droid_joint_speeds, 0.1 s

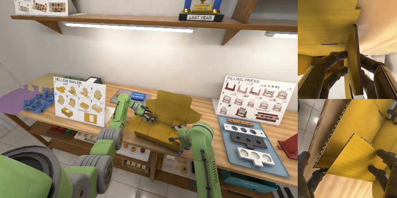R joints -17 -37 77 82 43 -117 31, 482 -56 79, 41 20 -89, 79 41 45, 126, tips 18 -81 143, 18 66 146, -18 52 146, -18 -46 147. L joints 14 34 19 37 106 -128 -147, 621 113 44, 0 -87 -49, 99 -5 10, 0, tips 18 7 145, 18 -5 145, -18 -4 145, -18 8 146. Torso joints 647. Base. Camera 113 22 681, 72 19 -66, 26 -97 0

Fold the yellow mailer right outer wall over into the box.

[0.02, 0.25, 0.20, -0.57, 0.35, -0.52, 0.04, 0.00, 0.000, 0.000, 0.000, 0.000, 0.000, 0.000, 0.000, 0.000, 0.000, 0.000, -0.047, 0.002, 0.00, 0.01, -0.01, 0.00, 0.00, 0.00, 0.00, 1.00, 0.000, 0.000, 0.000, 0.000, 0.000, 0.000, 0.000, 0.000, 0.000, 0.000, 0.000, 0.000, 0.000, 0.000, 0.000, 0.00]
